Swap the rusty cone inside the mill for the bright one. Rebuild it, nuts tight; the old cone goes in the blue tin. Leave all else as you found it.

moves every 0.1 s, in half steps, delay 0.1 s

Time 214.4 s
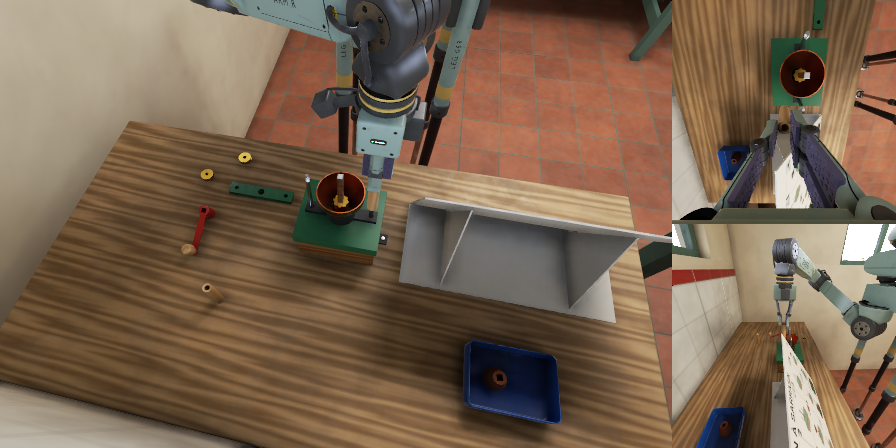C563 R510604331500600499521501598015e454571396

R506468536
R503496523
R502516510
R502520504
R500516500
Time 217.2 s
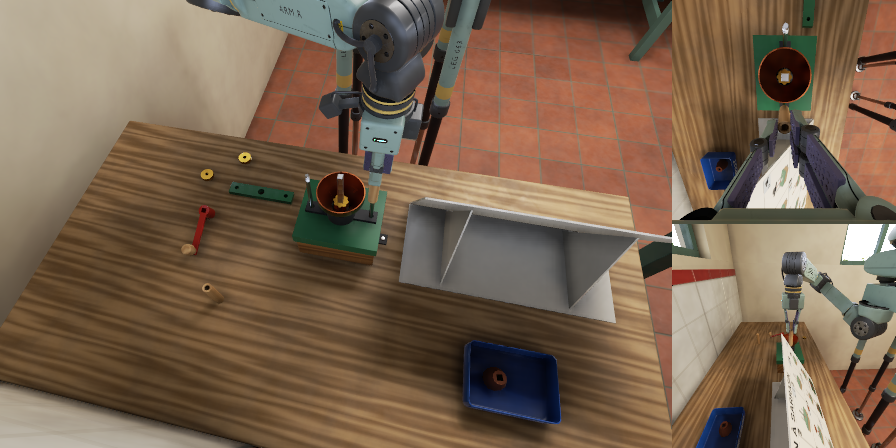C563 R511619337499600500520500598015e449578399

R500550500
R500542500e492514501
R500534500
R500522500
R500514500
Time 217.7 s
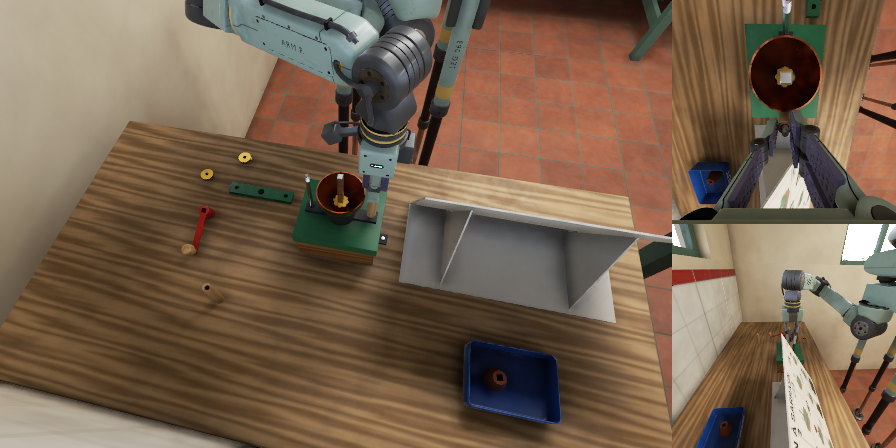C563 R511631337499600500520500598015e447583399

hold
R500502500500500500517
R500500500
hold
hold
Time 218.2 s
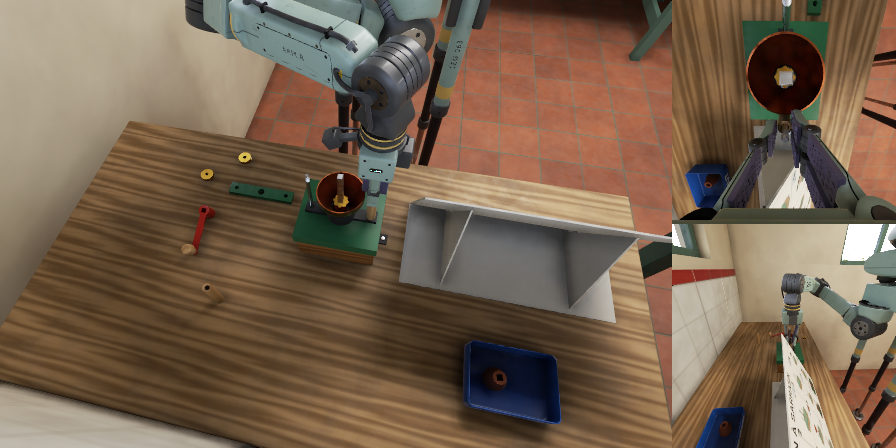C563 R511632337499600500520500598024e447583399

hold
hold
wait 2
R500486500
R498468501
R492444497e509476505
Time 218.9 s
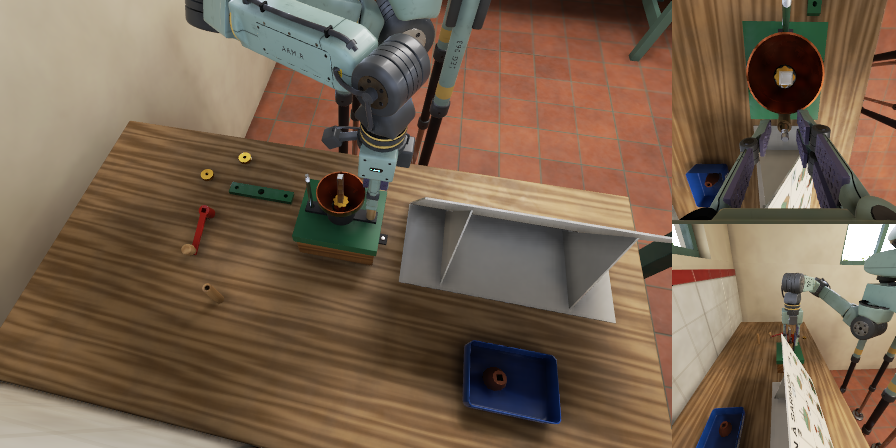C563 R511630337499600500520500598033e447582399

R481428491e510472509
R455434480e505484511
R429456469e498500510
R410482460e491512510
R404504458e488522507
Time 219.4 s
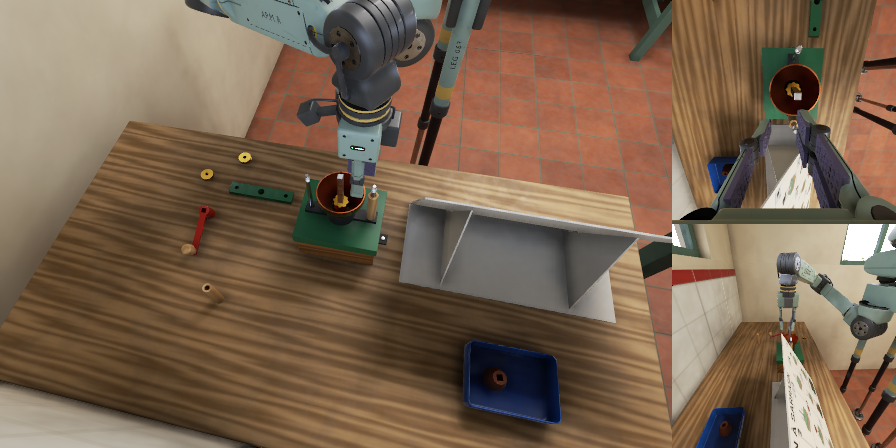C563 R499615331500600500520500598033e448580402

R404520458e486528504
R407530459e487530501
R407538459e490528498
R407542459498500501500e491530495
R410544460e492530492
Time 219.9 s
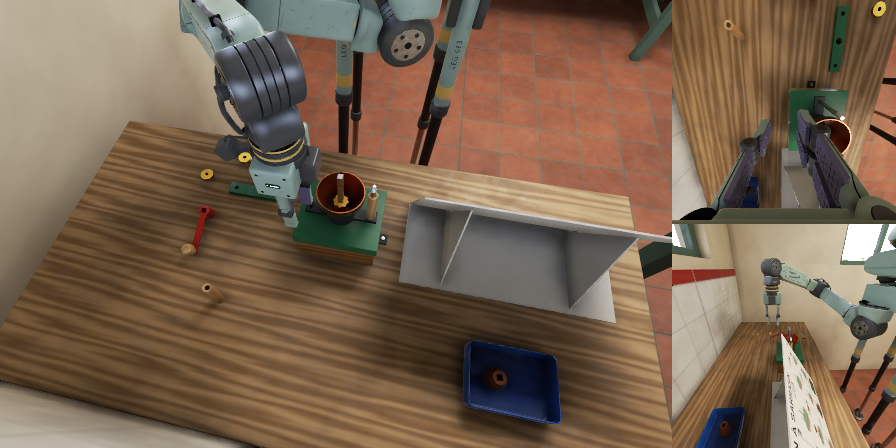C563 R473621320500600501520499598033e445588401

R410548462e494530485
R412552461e496530484
R414554460e498530479
R417556461e500530478
R418556465e501528476
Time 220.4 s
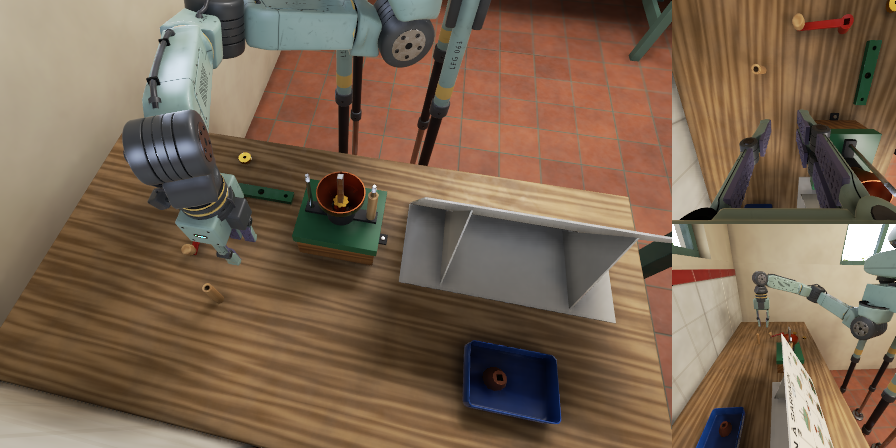C563 R449634310501600501520499598033e444596396

R430554468e502528480
R446550475e503522481
R464544482e501524487
R478536490e500518494
R491526495
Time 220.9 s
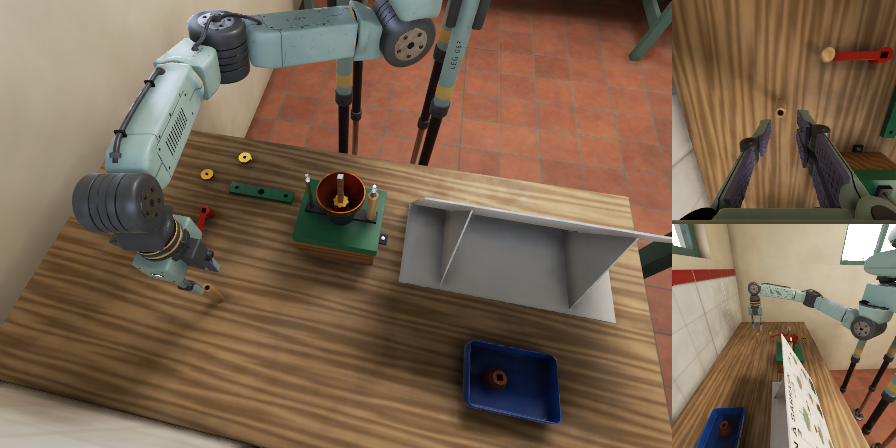C563 R434647303501600500520499598033e445602391

R499516498
R502510499
hold
hold
hold
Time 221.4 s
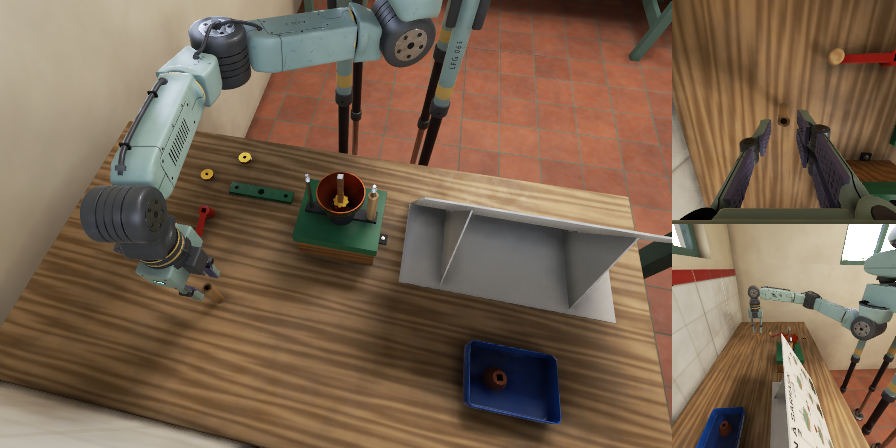C563 R433651303500600500520500598033e444603391

hold
R500512500
R500524500
R500526500
R500520500
R500510500
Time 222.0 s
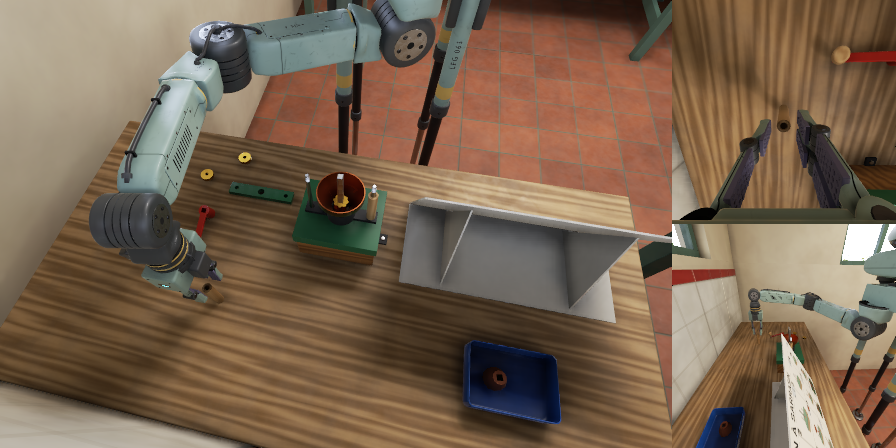C563 R433656303500600500520500598033e444606392

hold
R500500500499500498478
hold
hold
hold
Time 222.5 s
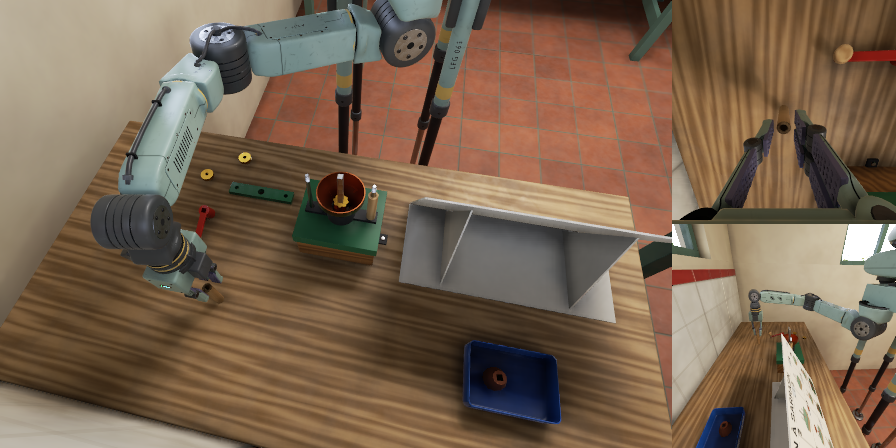C563 R433656303501600500520500598018e444606392

hold
hold
hold
R500496500
R500490500
R500488500
